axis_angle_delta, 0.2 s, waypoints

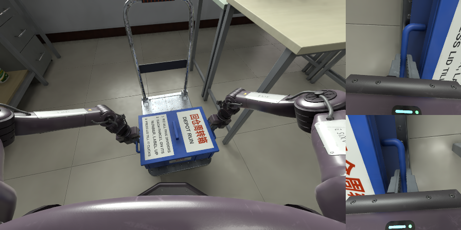R 542 -232 272, -5 25 -97, 18 -95 -26, 12. L 462 202 273, 4 -26 -97, 18 -95 26, 12. Base. Head 0 54. Camera 130 0 996, 58 0 -81, 0 -100 0

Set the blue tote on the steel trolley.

right position: 1.6 -0.3 -2.2; rotation: -0.83 -0.36 0.42 1.2; gripper: 0.0
left position: 0.6 -0.1 -2.2; rotation: 0.38 0.02 0.92 1.2; gripper: 0.0
base: 0.0 0.0 0.0
